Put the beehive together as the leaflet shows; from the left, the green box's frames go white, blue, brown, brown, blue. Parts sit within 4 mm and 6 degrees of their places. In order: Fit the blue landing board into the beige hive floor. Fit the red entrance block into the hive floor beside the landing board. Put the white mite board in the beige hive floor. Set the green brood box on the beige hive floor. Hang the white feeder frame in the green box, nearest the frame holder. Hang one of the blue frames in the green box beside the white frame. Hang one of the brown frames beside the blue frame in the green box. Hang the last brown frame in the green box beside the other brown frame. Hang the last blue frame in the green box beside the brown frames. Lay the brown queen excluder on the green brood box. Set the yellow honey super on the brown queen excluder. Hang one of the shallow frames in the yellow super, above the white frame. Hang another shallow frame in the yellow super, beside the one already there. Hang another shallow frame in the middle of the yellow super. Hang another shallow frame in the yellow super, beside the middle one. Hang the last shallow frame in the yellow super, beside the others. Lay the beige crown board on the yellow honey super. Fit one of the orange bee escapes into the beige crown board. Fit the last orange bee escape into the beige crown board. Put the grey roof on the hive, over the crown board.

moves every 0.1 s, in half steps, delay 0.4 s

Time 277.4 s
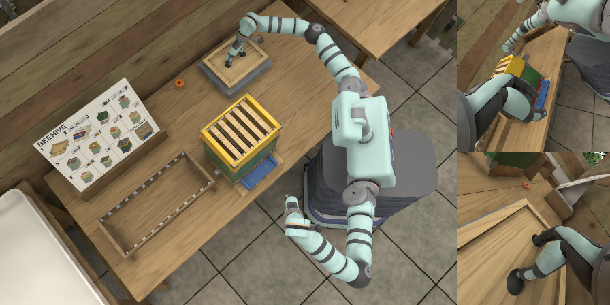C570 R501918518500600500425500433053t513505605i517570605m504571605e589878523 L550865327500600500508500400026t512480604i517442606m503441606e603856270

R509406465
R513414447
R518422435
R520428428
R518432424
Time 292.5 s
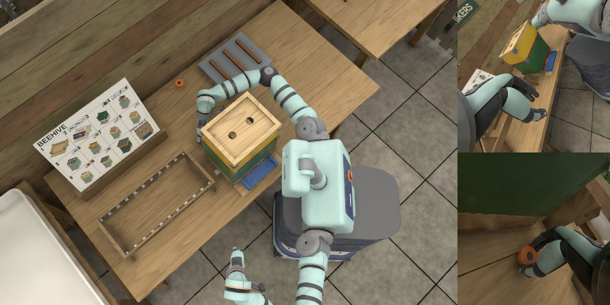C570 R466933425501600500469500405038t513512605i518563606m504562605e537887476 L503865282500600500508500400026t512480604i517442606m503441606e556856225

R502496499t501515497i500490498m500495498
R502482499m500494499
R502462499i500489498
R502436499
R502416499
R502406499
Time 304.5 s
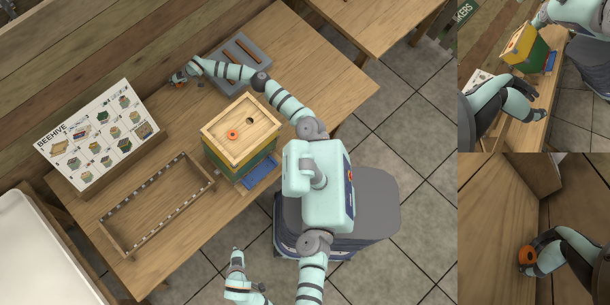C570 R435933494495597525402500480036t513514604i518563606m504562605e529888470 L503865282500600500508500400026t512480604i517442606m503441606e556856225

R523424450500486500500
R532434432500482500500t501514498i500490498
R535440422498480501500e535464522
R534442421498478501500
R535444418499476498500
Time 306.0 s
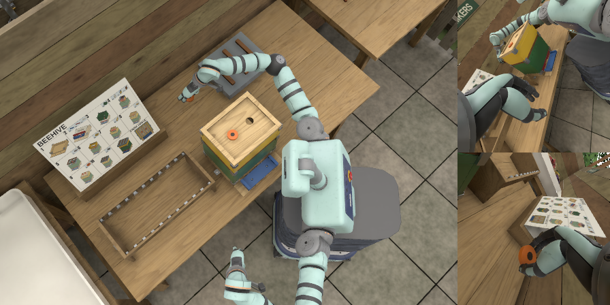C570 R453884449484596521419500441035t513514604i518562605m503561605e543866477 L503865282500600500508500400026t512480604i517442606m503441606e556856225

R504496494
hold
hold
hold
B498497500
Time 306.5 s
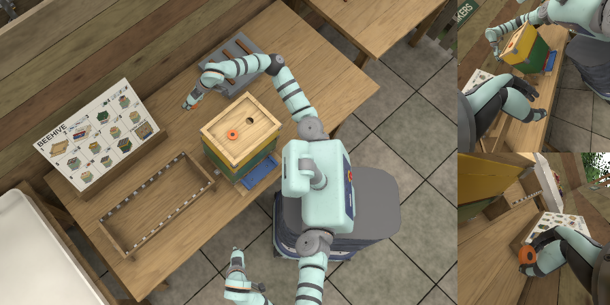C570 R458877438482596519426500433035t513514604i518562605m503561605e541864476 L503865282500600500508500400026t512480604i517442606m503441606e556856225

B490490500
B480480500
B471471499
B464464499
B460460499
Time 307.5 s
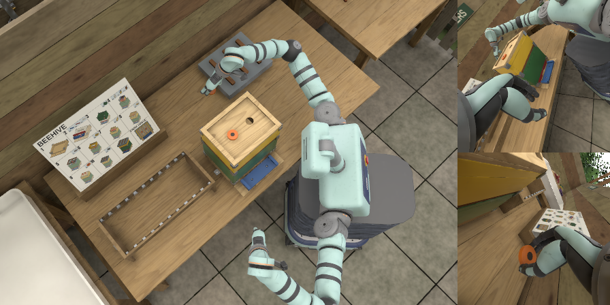C570 R481876459482597519426499433035t513514604i518562605m503561605e564864496 L526865303500600500507500400026t512480604i517442606m503441606e578856245

hold
hold
hold
hold
R506496504500500500500
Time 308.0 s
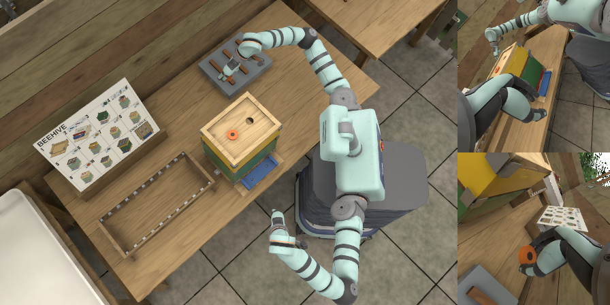C570 R493877470482597519425499433035t513514604i518562605m503561605e576864507 L537865314500600500507500400026t512480604i517442606m503441606e589857256

R503500501
hold
hold
hold
R502480499
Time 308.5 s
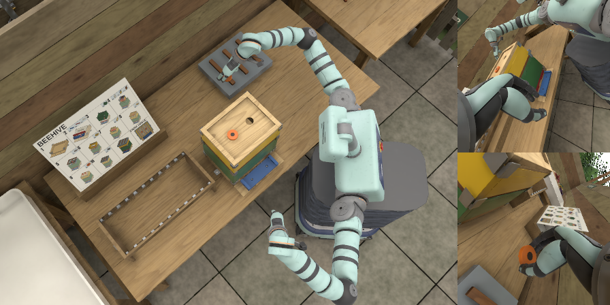C570 R492876470483597519425500433035t513514604i518562605m503561605e576864507 L537865313500600500507500400026t512480604i517442606m503441606e589856256

R503456497
R507432489500496500500
R511416477500494500500
R520416455500488500500
R528426435500482500500
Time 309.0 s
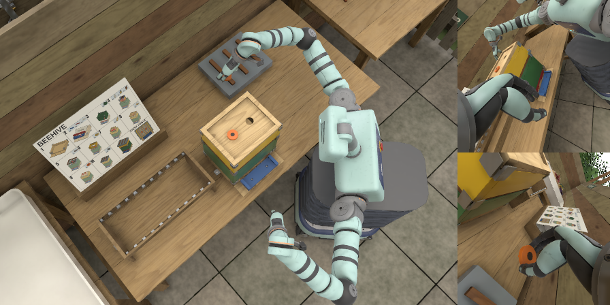C570 R492872469483597519425500433035t513514604i518562605m503561605e574862506 L537865313500600500507500400026t512480604i517442606m503441606e589856256

R534444421499478498500
R537462411499476498500
R540472406499474498500
R539476404499474498500
R541478403499474498500
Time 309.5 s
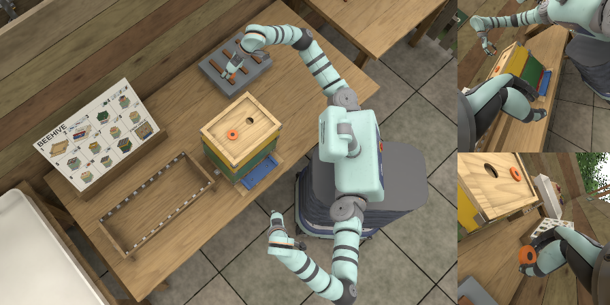C570 R498851455481597517435500424035t513514604i518562605m503561605e568853498 L537865313500600500507500400026t512480604i517442606m503441606e589856256

R540480406499474498500
R538488409499474498500
R536502416499476498500
R527526438497482499500
R518548460498488501500
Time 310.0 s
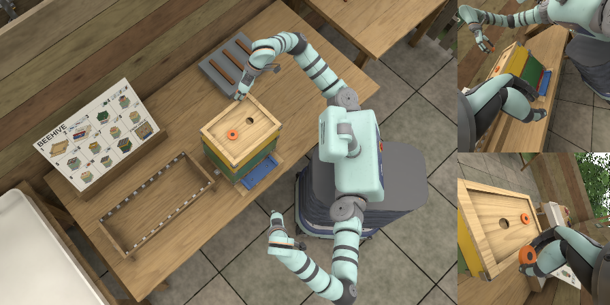C570 R509845428479597512456502410035t513514604i518562605m503561605e560848488 L537865313500600500507500400026t512480604i517442606m503441606e589856256

R509550482
R505538496t502514498
R502524499499500498500
R502512499
hold
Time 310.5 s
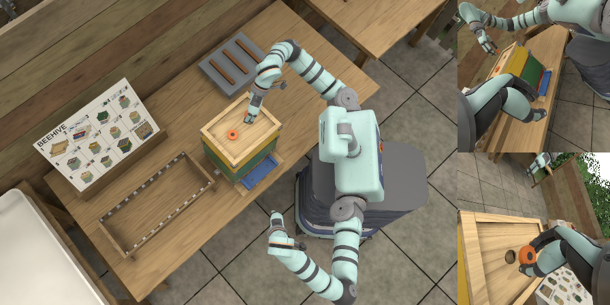C570 R515851413478597509470502405035t513514604i518562605m503561605e555851484 L537865313500600500507500400026t512480604i517442606m503441606e589856256

hold
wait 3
R501500504
hold
R503500501
hold
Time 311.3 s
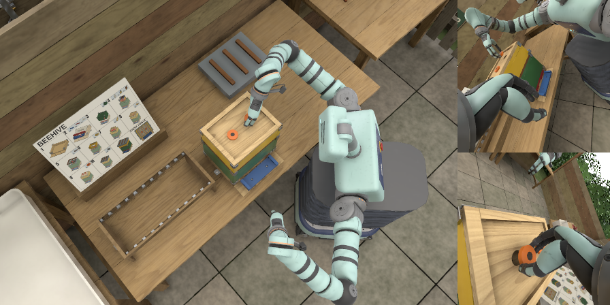C570 R515856413479597509470502405035t513514605i518562605m503561605e554854485 L537865313500600500507500400026t512480604i517442606m503441606e589856256

hold
R503508501
R504516501497500499500
R503520501
R503520501
R503516501
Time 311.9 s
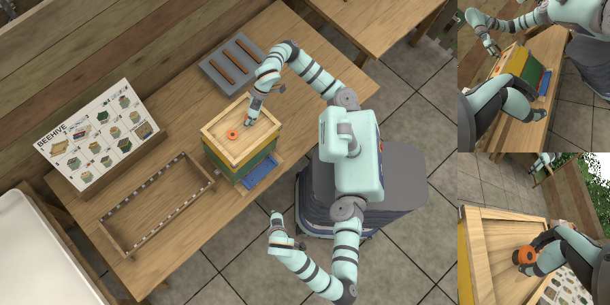C570 R515856413479597509470502405035t513514605i518562605m503561605e554855486 L537865313500600500507500400026t512480604i517442606m503441606e589856256

R503512501
R503508501
R502506499
R500506500
hold
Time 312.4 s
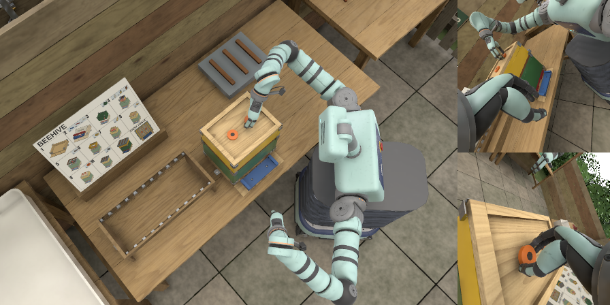C570 R515861413479597508470501405035t513514605i518562605m503561605e554858487 L537865313500600500507500400026t512480604i517442606m503441606e589856256

R501506502
hold
Rt500511498i499493499m501498500
Rt500504500i500497500m500499500
Rt500499500i500501500m500501500
Rt500499500
Rt500499500i500502500m500502500
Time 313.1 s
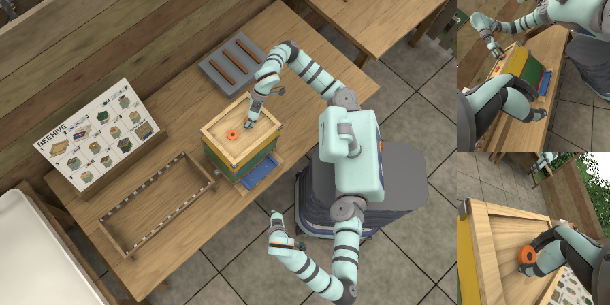C570 R515861413479598507470500405035t513514605i517562605m503561605e554858487 L537865313500600500507500400026t512480604i517442606m503441606e589856256

Rt500498500i500503500m500503500
Rt500495500i501508501m500507500
Rt500493499i501512500m500509500
Rt500495499i501514500
Rt500498500i501514500
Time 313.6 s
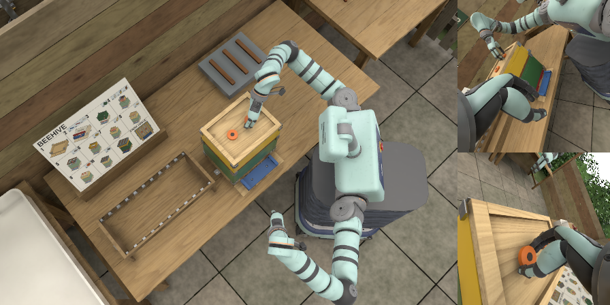C570 R515861413479598507470500405040t513511605i517563605m503563605e554858487 L537865313500600500507500400026t512480604i517442606m503441606e589856256

Ri501511500
Ri501508500
R502502499t500501500
R502486499
R502466499i500501500
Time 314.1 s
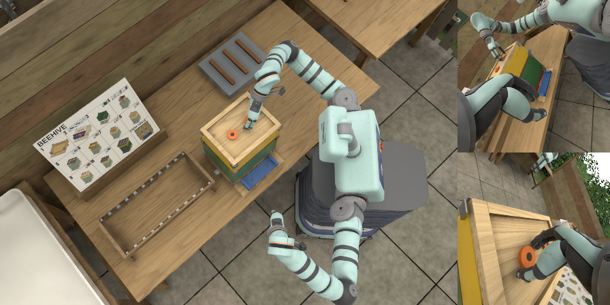C570 R515861413479598507470500405056t513505604i518575605m503572605e555858487 L537865313500600500507500400026t512480604i517442606m503441606e589856256

R503442501i499495500
R504428505i499494500
R500430525500504500500i500494500
R495446553497508499500
R491482579497510497500
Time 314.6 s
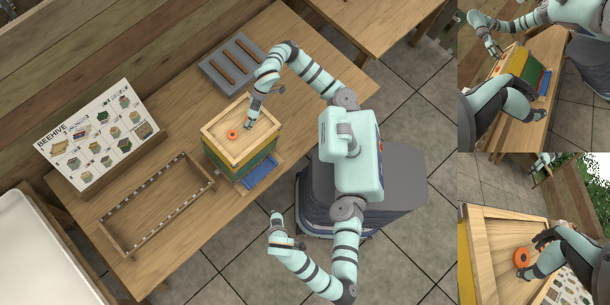C570 R515854413479598508470501405057t513506604i518578605m503572605e554854485 L537865313500600500507500400026t512480604i517442606m503441606e589856256

R491518596496514495500
R488534601496516495500
R488536599499514496500
R490534599499514496500
R490534599496514495500
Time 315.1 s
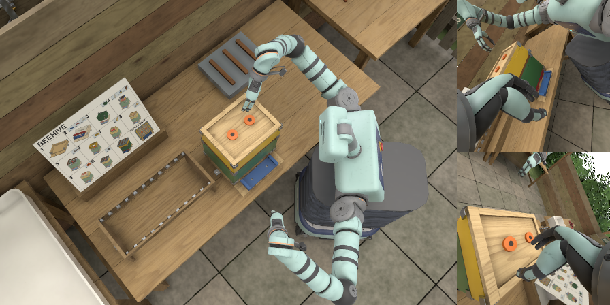C570 R513845429483598507462499407054t513506604i518573605m503572605e561850491 L537865313500600500507500400026t512480604i517442606m503441606e589856256

R490534599496514495500
R490534599498516494500
R489534597498514494500
R489536597498514494500
R490536599498516494500
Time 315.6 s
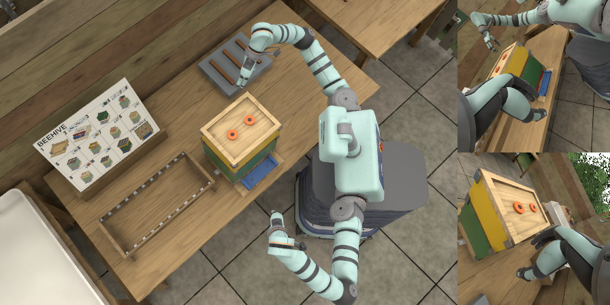C570 R509854457488599505450498414054t513506604i518573605m503572605e573857503 L537865313500600500507500400026t512480604i517442606m503441606e589856256

R490534599499514496500
R490534599499514496500
R488536599498516494500
R488542595498514494500
R490552588499514496500
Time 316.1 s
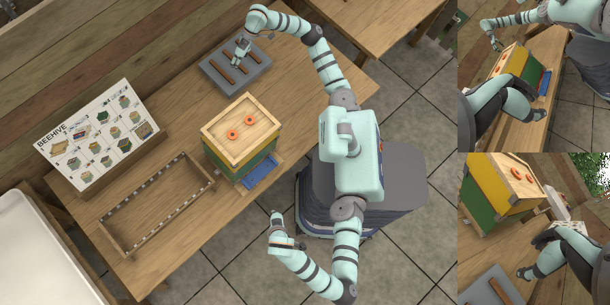C570 R506864485494600503438498421054t513506604i518573605m503572605e582860509 L537865313500600500507500400026t512480604i517442606m503441606e589856256

R491564577499512496500
R493578566499510496500
R495592546
R496598527502504499500
R500598513
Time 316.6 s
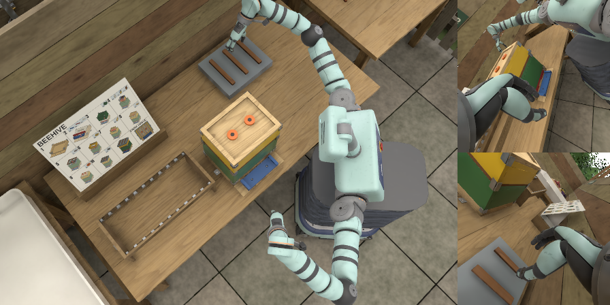C570 R503878510499600500428499430054t513506604i518573605m503572605e581863509 L537865313500600500507500400026t512480604i517442606m503441606e589856256

R501590504e514522510
R502568499
R502544499
R502524499
R501510497
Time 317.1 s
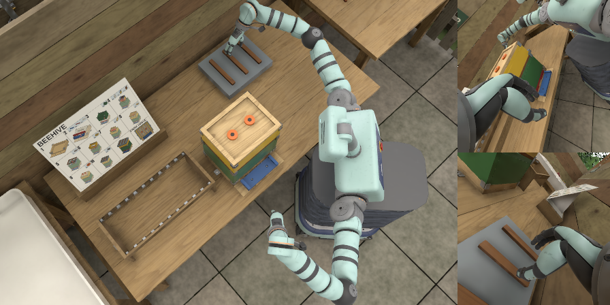C570 R501904518500600500426500433054t513506604i518573605m503572605e585871512 L537865313500600500507500400026t512480604i517442606m503441606e589856256

hold
R502500499
hold
hold
hold
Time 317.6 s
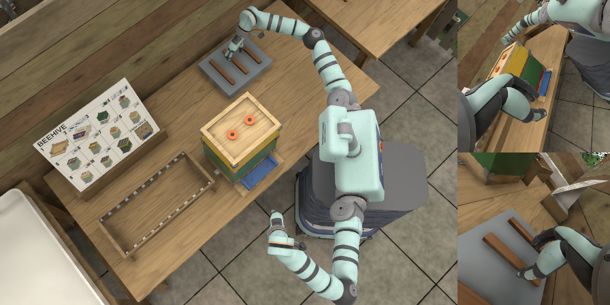C570 R501910518500600500426500433054t513506604i518573605m503572605e586873513 L537865313500600500507500400026t512480604i517442606m503441606e589856256

hold
hold
R503500497
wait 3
R503516501498500501500t500505500i500494500m500495500
R504534501
R504544499t500505500i500494500m500495500
R502544499t500505500i500496500m500496500
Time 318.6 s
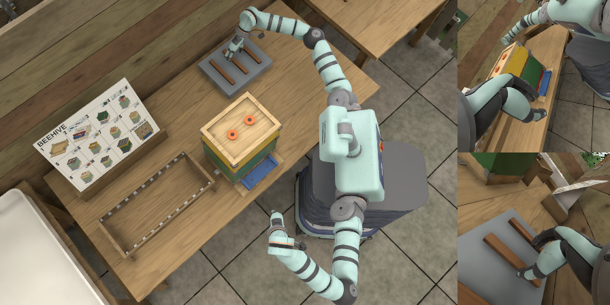C570 R502911517500600500426500433054t513506604i518573605m503572605e586873513 L537865313500600500507500400026t512480604i517442606m503441606e589856256

R502536499t500503500m500499500
R502524499t500501500m500498500
R502512499t500502500i500498500m500499500
R502506499t500507499i500495500m500497500
Rt500502500i500499500m500499500
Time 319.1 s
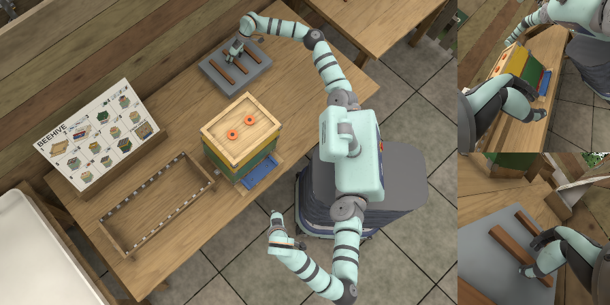C570 R502921517500600499426499433040t513513604i518565605m503566605e587876514 L537865313500600500507500400026t512480604i517442606m503441606e589856256

Rt500499500i500502500
Rm500501500
hold
Rt500503500i500497500m500498500
Rt500505500i500496500m500495500
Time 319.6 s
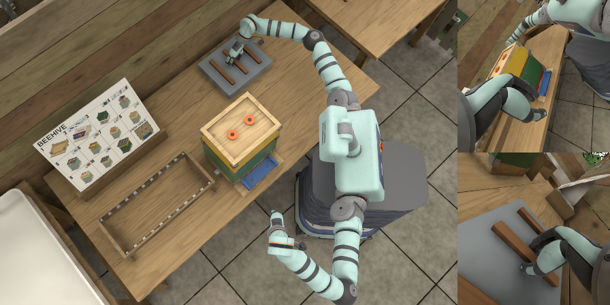C570 R502923517500600500426499433035t513516604i518563605m503564605e586877514 L537865313500600500507500400026t512480604i517442606m503441606e589856256

Ri500496500
Rt500504500i500496500m500495500
Rt500504500i500496500m500495500
Ri500496500m500495500
Rt500504500i500496500m500495500
Rt500504500i500496500m500495500
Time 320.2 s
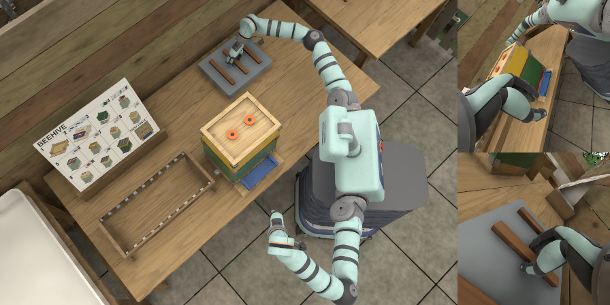C570 R502923517500600500426499433031t513518604i518561605m503561605e586877514 L537865313500600500507500400026t512480604i517442606m503441606e589856256

Rt500504500i500496500m500495500
Rt500504500i500496500m500501500
Rt500499500i500496500m500501500
Rt500508498i500497499m500496499
Rt501516495i499492497m500493498
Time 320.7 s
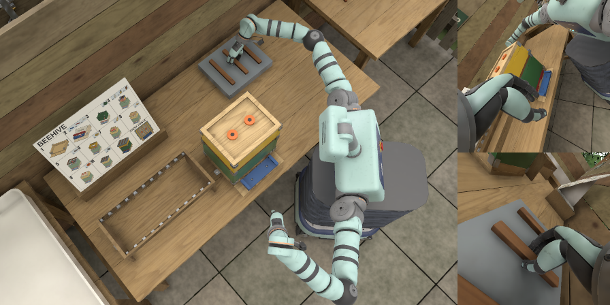C570 R502923517500600500426499433019t513523604i518555605m503554605e586877514 L537865313500600500507500400026t512480604i517442606m503441606e589856256

Rt502522492i499487495m500491497
R502498499
R502482499t502521492
R502458499m501491496
R503430497
R503406490
R504398475
R503402461
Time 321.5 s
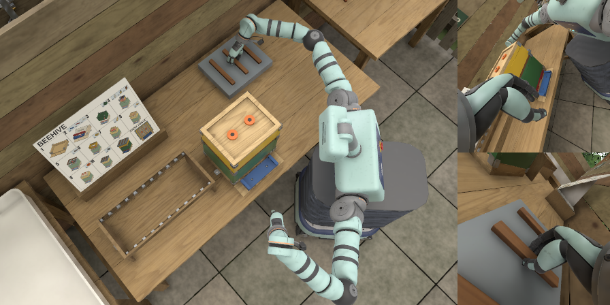C570 R502921517500600500426500433015t513526604i518553605m503553606e586876514 L537865314500600500507500400026t512480604i517442606m503441606e589856256

R505408452
R503410446
R503410446
R505410446
R504410444
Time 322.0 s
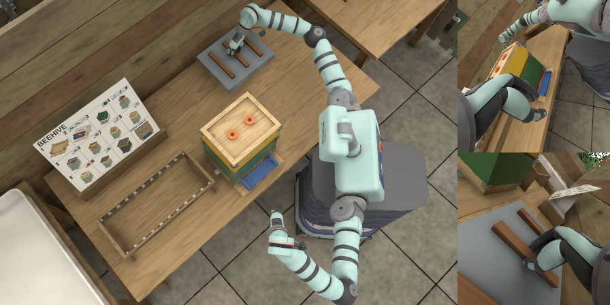C570 R502896511500600500426500433015t513526604i518553605m504553606e587868513 L537865314500600500507500400026t512480604i517442606m503441606e589856256

R505410446
R505410446
R505410446
R503410446
R503412446
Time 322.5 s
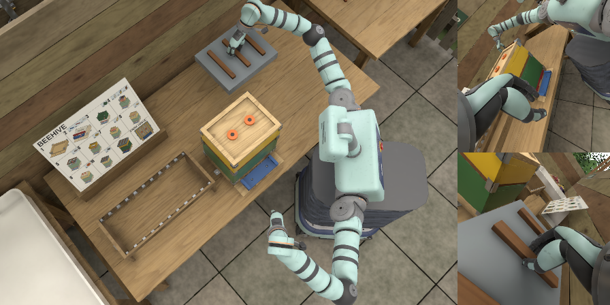C570 R502872496500600500426500433015t513526604i518553605m504553606e581861509 L537865314500600500507500400026t512480604i517442606m503441606e589856256

R503416448500502500500
R505422452
R505440465
R503462478
R502480489
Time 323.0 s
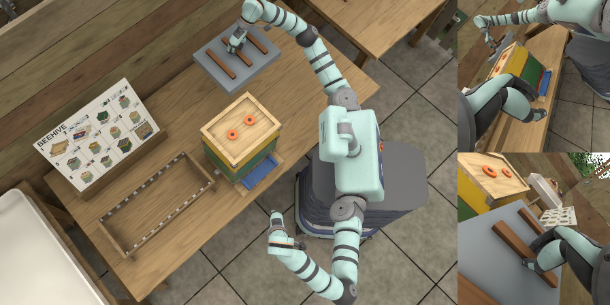C570 R503848482500600500426500433015t513526604i518553605m504553606e572851500 L537865313500600500507500400026t512480604i517442606m503441606e589856256

R504490494
R503494497
R504496499
hold
hold
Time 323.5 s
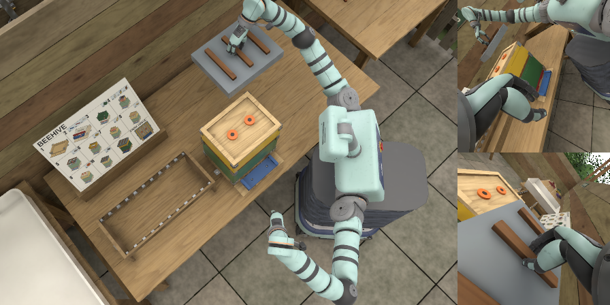C570 R503837475500600500425500434015t513526604i518553605m504553606e569845495 L537865313500600500507500400026t512480604i517442606m503441606e589856256

B500501500
B499509500
B496524500
B494538500
B494546500
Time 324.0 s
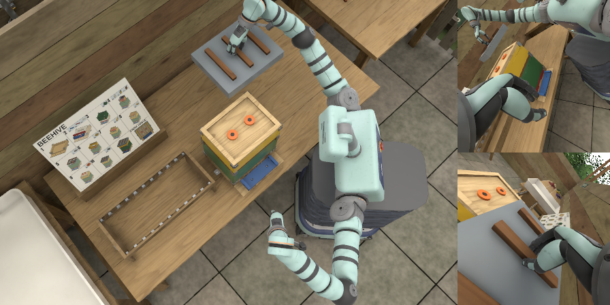C570 R503836474500600500425500433015t513526604i518553605m504553606e569845495 L537865313500600500507500400026t512480604i517442606m503441606e589856256

R503494490 B494545500
B495535499
B497519500
hold
hold
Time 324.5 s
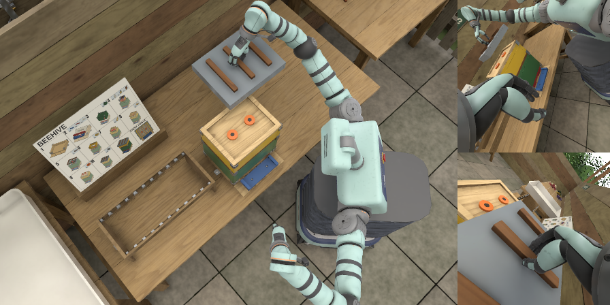C570 R505836456500600500425500433015t513526604i518553605m504553606e571845475 L538865295500600500507500400026t512480604i517442606m503441606e591856236

hold
hold
hold
hold
hold
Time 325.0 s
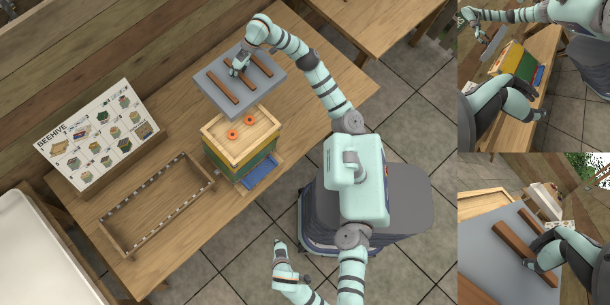C570 R505837450500600499425500434015t513526604i518553605m504553606e571845470 L539865289500600500507500400026t512480604i517442606m503441606e592856231

R504494480
R505488454
R506482426
R505480405498498501500
R505480397
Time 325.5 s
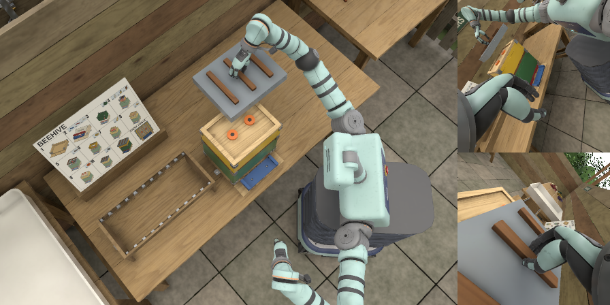C570 R505837449500600500425500434015t513526604i518553605m504553605e571845470 L539865289500600500507500400026t512480604i517442606m503441606e592856231

R506480394499498503500
R507488396
R505500405
R505524428498498501500
R503546454
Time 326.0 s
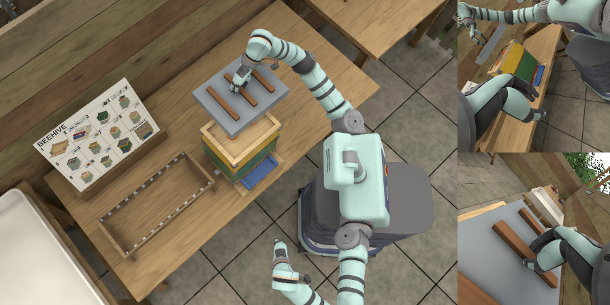C570 R506832426500600499426499433015t513526604i518553605m504553605e565843462 L539865288500600500507500400026t512480604i517442606m503441606e592856231

R502548480
R503536497
R504520501
R504508501
R503502501
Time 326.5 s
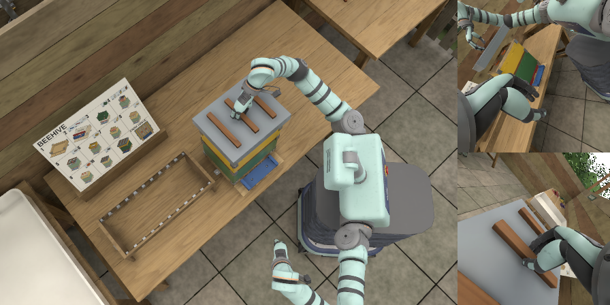C570 R506839405499600499427498432015t513526604i518553605m504553606e559848460 L539865288500600500507500400026t512480604i517442606m503441606e592856231

hold
hold
hold
R504508501503500501500
R505520502
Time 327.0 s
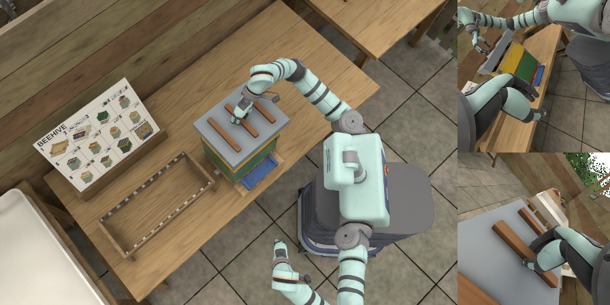C570 R506844405499600499427498432015t513526604i518553605m504553605e559851461 L539865288500600500507500400026t512480604i517442606m503441606e592856231

R505522502
R504522501
R504522501
R503522501
R502518499500498500500
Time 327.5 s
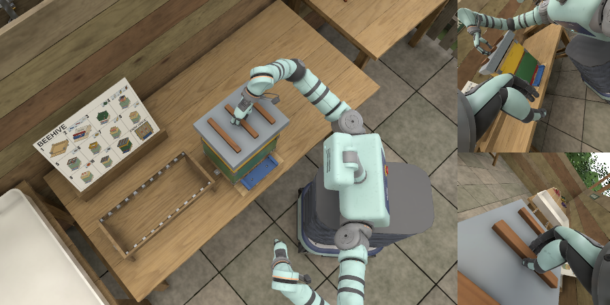C570 R507847406498600500427499432015t513526604i518553605m504553605e559853463 L539865288500600500507500400026t512480604i517442606m503441606e592856231

R502514499
R504510499
R504504501
hold
Rt501520493
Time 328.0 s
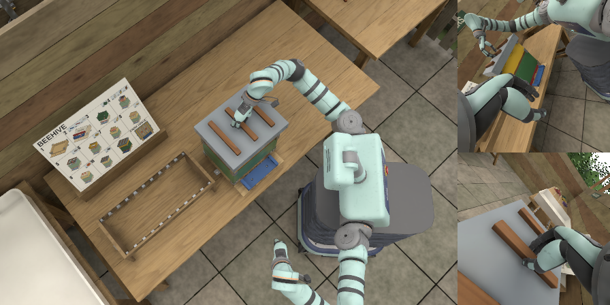C570 R507854406498600500427499431015t513526604i518553605m504553605e559858465 L539865288500600500507500400026t512480604i517442606m503441606e592856231

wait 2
R502500499t500510497i500493498m500495498
Rt500501500i500500501m500500501
Rt500499500i500501500m500501500
Rt500499500i500502500m500502500
Rt500499499i500502499m500502499
Rt500498500i500503500m500503500
Rt500492500i500508500m500509500
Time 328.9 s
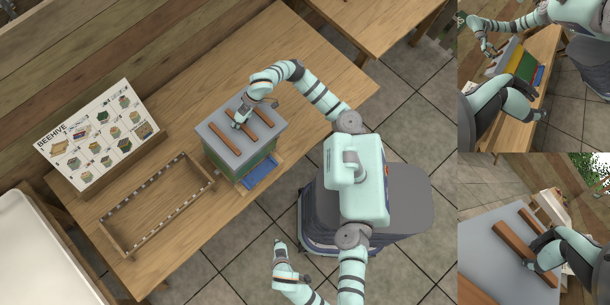C570 R507855406498600500427499431018t513524605i518554606m504554606e559858466 L539865288500600500507500400026t512480604i517442606m503441606e592856231

Rt500487500i500513500m500513500
Rt500484500i500516500m500515500
Rm500511500
hold
hold
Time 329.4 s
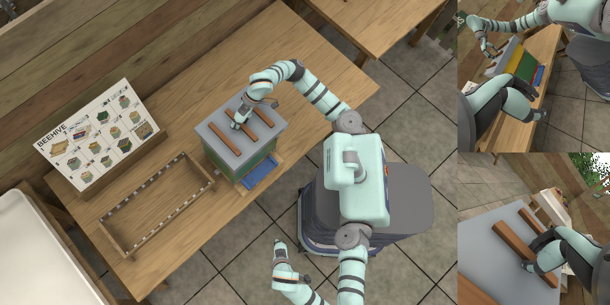C570 R507855406498600500427499431033t513517605i518562605m504562606e559858466 L539865288500600500507500400026t512480604i517442606m503441606e592856231

hold
hold
R503488501
R503470501
R504448499
R502430499
